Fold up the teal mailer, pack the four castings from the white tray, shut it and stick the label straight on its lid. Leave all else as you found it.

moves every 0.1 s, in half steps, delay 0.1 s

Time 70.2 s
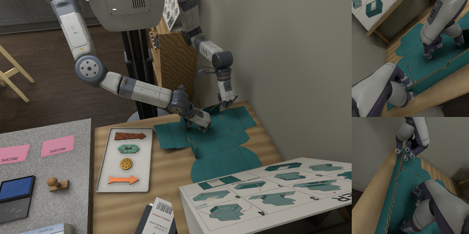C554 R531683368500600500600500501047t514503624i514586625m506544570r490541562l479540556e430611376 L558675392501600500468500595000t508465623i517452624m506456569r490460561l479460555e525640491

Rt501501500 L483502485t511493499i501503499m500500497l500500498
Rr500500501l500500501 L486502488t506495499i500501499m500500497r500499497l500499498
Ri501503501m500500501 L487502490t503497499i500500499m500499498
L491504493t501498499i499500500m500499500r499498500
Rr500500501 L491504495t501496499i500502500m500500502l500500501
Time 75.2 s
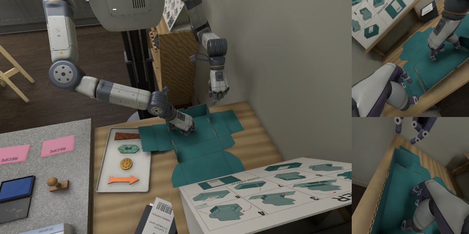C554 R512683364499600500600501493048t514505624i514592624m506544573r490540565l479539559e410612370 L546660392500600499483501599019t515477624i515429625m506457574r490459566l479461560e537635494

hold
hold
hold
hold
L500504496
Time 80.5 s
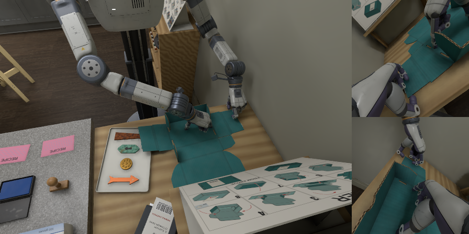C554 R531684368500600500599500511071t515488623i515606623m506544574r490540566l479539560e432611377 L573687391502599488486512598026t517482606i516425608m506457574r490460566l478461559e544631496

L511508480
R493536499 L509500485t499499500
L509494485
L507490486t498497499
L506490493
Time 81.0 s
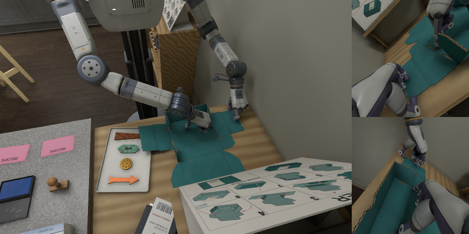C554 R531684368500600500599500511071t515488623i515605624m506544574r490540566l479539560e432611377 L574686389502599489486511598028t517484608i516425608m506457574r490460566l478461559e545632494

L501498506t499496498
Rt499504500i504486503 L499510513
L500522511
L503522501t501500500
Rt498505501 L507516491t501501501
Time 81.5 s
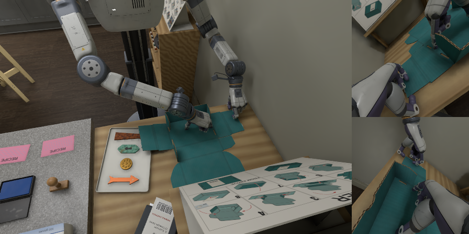C554 R531684367500600500599500511072t516488622i515606623m506544574r490540566l479539560e432611377 L573687391502599488486512598024t516480606i516425608m506457574r490460566l478461559e545631496

L508510483
L509510481t501502501
Ri504486504 L507506482
Rt498506501 L507500486499502498500t500501501
L505490487498502494500
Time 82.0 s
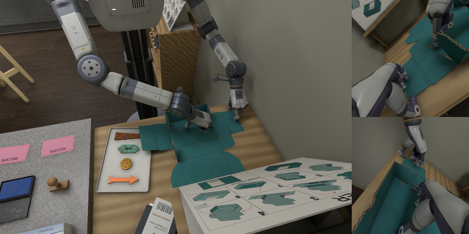C554 R531684368500600500599500510072t516488622i515606623m506544574r490540566l479539560e432611377 L574687389502599488486512598027t517483607i516425608m506457574r490460566l478461559e545631494

L503476486498502490500t499498500
L498464486499504487500t499497499
L494454485498504486500t499496498
Rt497505501 L489450483497506484500
L483446481497506482500t499495497
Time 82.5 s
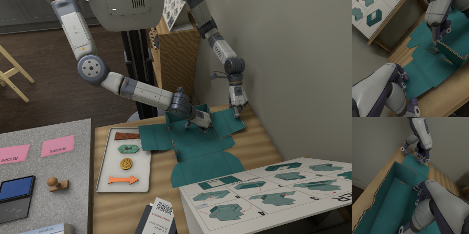C554 R531684368499600500599501510071t516488622i515606623m506544574r490540566l479539560e432611377 L573679388511599487490514598029t516485608i516425608m506457574r490460566l478461559e545631495

L478446479496506480500t500494497
L473448477496504480500
Ri505486504 L468452477496504480500t500494496
L463458474496504480500e466518491
Ri506486504 L467466484496504486500t501495496e469514498
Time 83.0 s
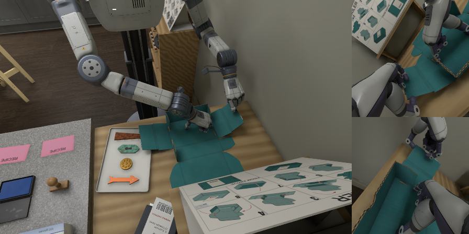C554 R531684367499600500600501510071t516488622i513606623m506544574r490540566l479539560e432611377 L567667386527595484497518598027t516482607i516425608m506457574r490460566l478461559e540633496

L476476504498504494500
R490526502i507486504 L488480514502506506500
R490504502 L501476506506510519500t500499499
R490482502e497480482 L506474498508510523500t499503502
R494462501t499501501i505486504 L505482496504508516500t499504502
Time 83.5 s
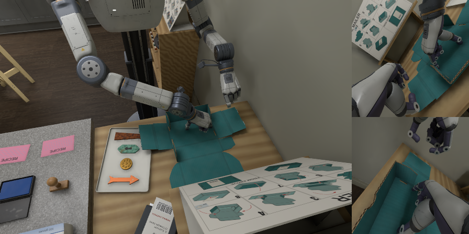C554 R531683367498600500599502510066t513492623i518603625m506544574r490540566l479539560e432610376 L562660386523596483502517598021t517477604i516425608m506457574r490460566l478461559e540632499

R496456500t502497501i503493502 Lt499504502
R496470502t502496500i497508498 L496498502501500502500
R496490502t502496500i495512497 L498502501
Ri494512496
hold
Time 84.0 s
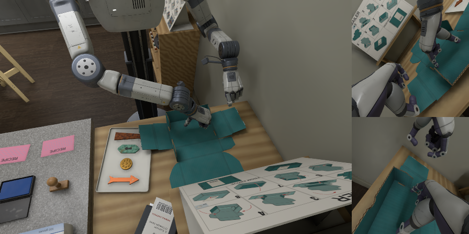C554 R529677368495600500599505511069t515488623i517602625m506544574r490540566l479539560e430606372 L562658386519597484503516599026t516482606i516425608m506457574r490460566l478461559e545630497

hold
hold
R498498501 L496498502
R495498504 L495498504
R495498504 L495498504
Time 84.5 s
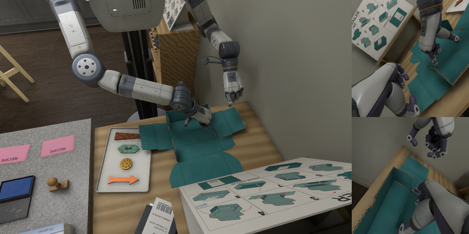C554 R530676368495600500599505511069t515488623i515601625m506544574r490540566l479539560e430606372 L562658386518597484503516599026t516482606i516425608m506457574r490460566l478461559e545630497

hold
hold
R500500500
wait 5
R483502496500504500500t500510501i500490500 L506504473505510511500
R466502493500508500500 L511508445508518523500
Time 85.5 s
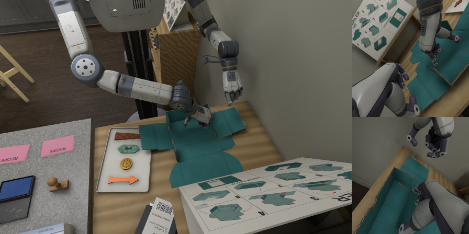C554 R529676368495600500599505511069t515488623i515601625m506544574r490540566l479539560e429606372 L562658386518597484503516599026t516482606i516425608m506457574r490460566l478461559e545630498

R456504488500510500500t500509501 L517510428511524526500
R457504486500510500500t500507500 L516512426509528522500e567486413
R455504486500510500500t500507501i500497501l500500499 L515514428506534515500e556486411
R456502488500510500500t500511501i500491501m500500498r500500498l500501498 L514518431504538509500e545486411
R457502490501510502500t500502500i499500500m500500499r499500500l500501500 L515520433503540503500e535486409
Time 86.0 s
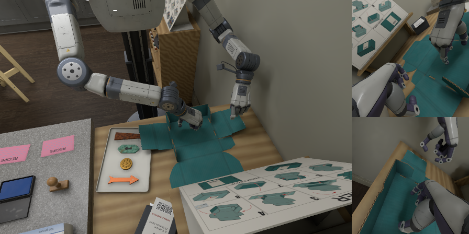C554 R519677365495600500600505503049t515502624i515590626m506544574r490540566l479539559e419607369 L564662370498599490524510597026t516482606i516425608m506457574r490460566l478461559e560627480

R459506489501510502500i500503499m500500501l500500501 L517520432502542499500
R473522492m500500501r500500501 L516522435500542500500
R488538497 L515524439500542500500
R496542500 L511530450500540500500
R498534501 L508538462500540500500
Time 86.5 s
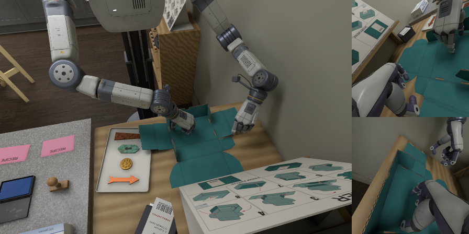C554 R512681364494600501600506498049t515503624i515591625m506544574r490540566l478539560e412609369 L568667354495600493556509583026t516482606i516425608m506457574r490460566l478461559e566624457

R494532501 L500550480500542500500
R489542500e503510507 L496558491500542500500
R489542500i500502501 L497564497500542500500
L497564499500540500500
Ri501502501 L501546497500528500500
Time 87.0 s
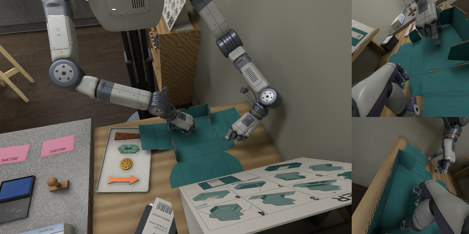C554 R512683364500600500600500498048t515503624i514590625m506544574r490540566l478539560e411611370 L567679352493600495580509559026t516482606i516425608m506457574r490460566l478461559e564621440

Ri501502501
L505506496
Rt499500500i501503501
hold
Ri502504500
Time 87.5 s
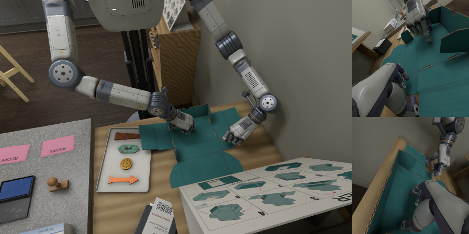C554 R512683364500600500600500498048t515503624i514589626m506544574r490540566l478539560e411611370 L566683352492600495585509551026t516482606i516425608m506457574r490460566l478461559e563621435

Ri502504500
L508506492
L511508491
Ri502504500
L508508492
Rt499499500
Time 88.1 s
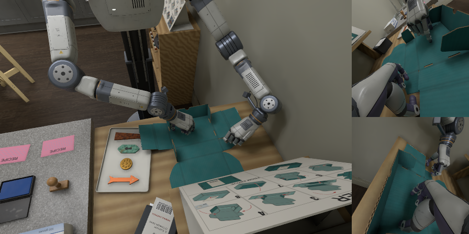C554 R512683364500600500600500498048t515503624i515590625m506544574r490540566l478539560e411611370 L567683351492600495585509552026t516482606i516425608m506457574r490460566l478461559e563620434

Ri502505500
hold
L505506496
Rt498499500 L503514492500502500500
L502524488500504500500
R494540501501500513500t498498500 L501530487500506500500
L501530487
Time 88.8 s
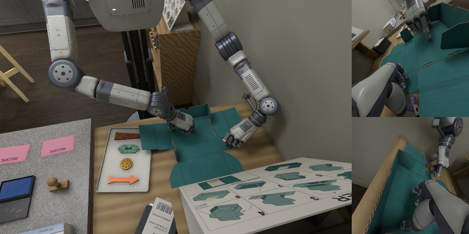C554 R512683364500600500600500497049t515503624i515590625m506544574r490540566l478539560e411611370 L567685350493600495586509550026t516482606i516425608m506457574r490460566l478461559e562620432

L497522488503504501500
L489514489
L483514490
Ri502505500 L483512492
L489500494501500502500
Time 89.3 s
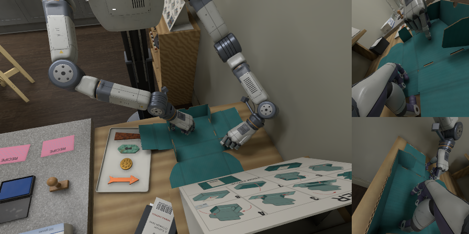C554 R512683364500600500600500497049t515503624i515590625m506544574r490540566l478539560e411611370 L564687348493600496587508548026t516482606i516425608m506457574r490460566l478461559e560619428

L491488495
L490472491t502498500
Ri502507500 L485462491
L474460489t503497499
L464462487t503496498
